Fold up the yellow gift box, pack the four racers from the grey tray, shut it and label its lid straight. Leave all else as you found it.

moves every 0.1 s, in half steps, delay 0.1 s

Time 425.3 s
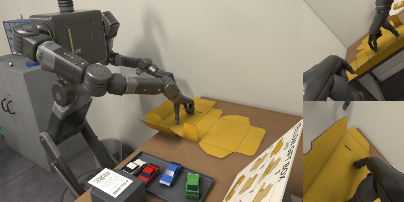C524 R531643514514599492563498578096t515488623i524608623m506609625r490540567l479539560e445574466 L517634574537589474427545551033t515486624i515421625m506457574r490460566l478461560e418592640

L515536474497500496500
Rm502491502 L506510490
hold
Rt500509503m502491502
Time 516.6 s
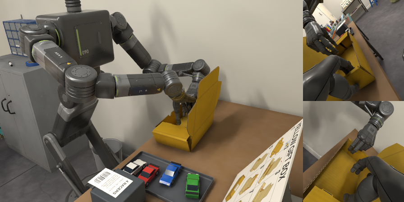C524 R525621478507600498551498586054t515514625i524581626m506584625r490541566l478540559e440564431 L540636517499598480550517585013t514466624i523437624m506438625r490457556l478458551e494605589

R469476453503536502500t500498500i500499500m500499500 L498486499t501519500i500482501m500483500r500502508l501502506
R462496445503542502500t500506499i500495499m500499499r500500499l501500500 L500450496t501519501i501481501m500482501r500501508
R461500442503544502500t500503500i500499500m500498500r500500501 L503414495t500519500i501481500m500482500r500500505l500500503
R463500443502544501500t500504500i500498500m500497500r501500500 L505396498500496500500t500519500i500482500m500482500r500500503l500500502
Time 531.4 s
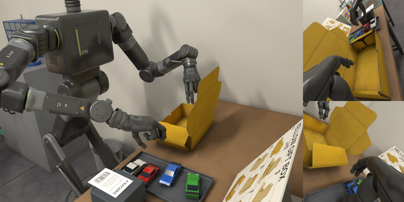C524 R494620432534594506591465521050t515514624i524579625m506579625r490541566l479540559e386554405 L537616511507599485513514598096t515512623i524394624m506394625r490460566l479460559e489607590

R507496533498462483500e568420497 L490500440510542499500
R509498530498462483500e573438504 L490504440511542497500
R506506535500458484500e564466508 L489518441512542500500
R506510535502458485500e556492511 L489536446510536499500
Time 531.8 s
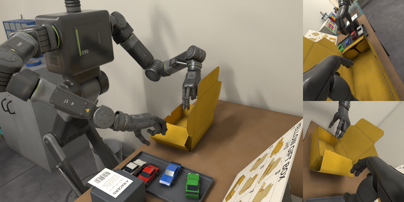C524 R496620437542590513581456540050t515514624i524579625m506579625r490541566l479540559e397541404 L536617501505599490537507593096t515512623i524394624m506394625r490460566l479460559e499602579

R505516537502458488500e549514511 L493568464507524499500
R507516536504458489500e548530513 L495590484
R509520537506456490500e544542515 L497602501
R511520538507456488500e542548519 L498594503498500499500
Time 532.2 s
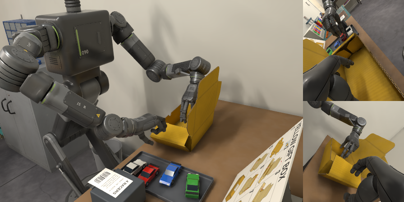C524 R498622444545585526562449559050t515514624i524579625m506579625r490541566l479540559e406542406 L534628494504600495552502585096t515512623i524394624m506394625r490460566l479460559e501601571

R509522537506458490500e545550523 L499576502
R512522536506462490500e553544527 L499558502
R515518538505474491500 L499534502
R522512542
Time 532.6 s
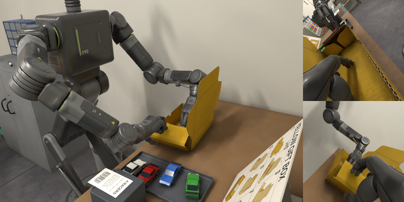C524 R500627452541580543538442572050t515514624i524579625m506579625r490541566l479540559e415551410 L534643493505600494553503585096t516513622i524394624m507394625r490460566l479460559e497603571

R528510545500498500500 Lt499499501
R532506545496500503500
R531508543487502507500 Lt499498501
R530508542479504513500 Lm499498501
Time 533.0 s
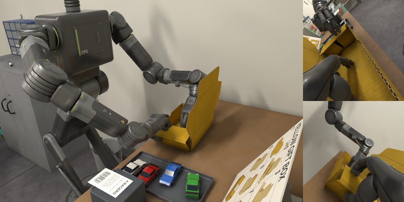C524 R504629461540581544535442574050t515514624i524579625m506579625r490541566l479540559e422554414 L534643493505600493553503585096t516514622i524394624m507395625r490460566l479460559e497603571

R526512540471506518500
R523514536469506519500 Lt498497500
R517512523477504512500t500502500
R509510509487502507500 Lt499497501
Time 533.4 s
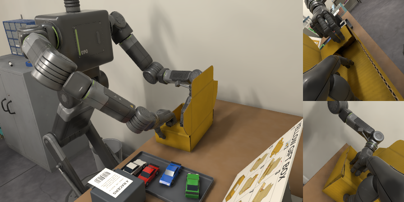C524 R508630467533590530542458580054t515512624i524581625m506580625r490541566l479540559e429547417 L534643493505600493553503585096t515513623i524394624m507395625r490460566l479460559e497604571

Rt500509500i500496500m500497500r500500499 Lt499496501m499498501
Rt500512500i500495500r500500497l500500498 Lm499497501
hold
Rr500500497l500500497 Lt499495501
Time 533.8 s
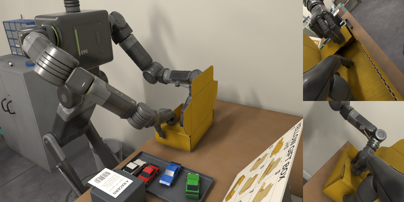C524 R509630467531592525544462582056t515510624i524582625m506580625r490541565l479540559e431545418 L534643493505600493552503585096t515514622i524394624m506394625r490460566l479460559e497604572

Rt500511499m500496500r500500497
Lt500495501
Rr500501498l500500499
hold
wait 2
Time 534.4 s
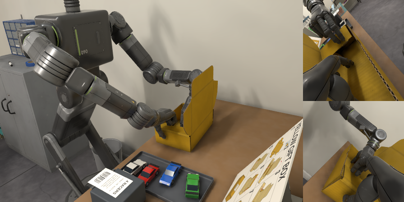C524 R509630467531592525544462582056t515510624i524581625m506580625r490541561l478540555e431545418 L534643494505600493553503585096t515512623i524394624m506393625r490460566l479460559e497603572

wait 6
Lm500499501
hold
hold
hold
hold
Lm499500501
hold
hold
Lm499500500
hold
hold
hold
hold
Lm499501501
hold
hold
Lm499501502
hold
hold
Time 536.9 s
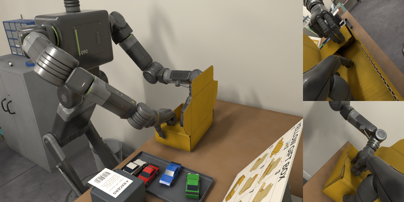C524 R509630467531592525544462582056t515510624i524581625m506580625r490541561l478540555e431545418 L534643494506600494553502585096t515512623i524394624m506393625r490460566l479460559e497603572

Lm499501501
hold
hold
hold
hold
Lm499502501
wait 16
Lm500503501
hold
hold
hold
hold
hold
hold
hold
hold
hold
hold
Lm499503502
hold
hold
hold
hold
Lm499503501
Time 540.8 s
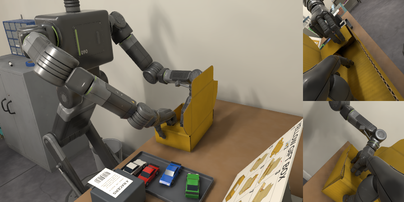C524 R509630467531592525544462582056t515510624i524581625m506580625r490541561l478540555e431545418 L534643494505600493553503585096t515512622i524394624m506394625r490460566l479460559e497603572

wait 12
R501508498509498496500
R498506495520496488500
R496502491528496483500
R495500493530494483500
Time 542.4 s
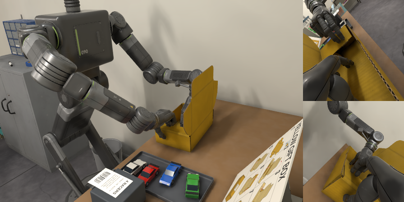C524 R508630467535588533541455579052t515512624i524580625m506578625r490541561l478540555e429548417 L534643494505600493553503585096t515512622i524394624m506394625r490460566l479460559e497603572

R497498496530494483500
R502498501530494483500r500500499l501501499
Rt500500501i500502500m500503500r500499505l501499504
R504500505510498494500
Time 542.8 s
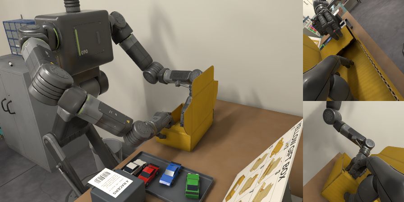C524 R508630466541578547534439572047t515515624i524577625m506577625r490541560l478540555e424558417 L534643494505600493553503585096t515513622i524394624m506394625r490460566l479460559e497603572

R503498504504500497500l500499504
Rr500500502
Rt501503500
Lt499495500
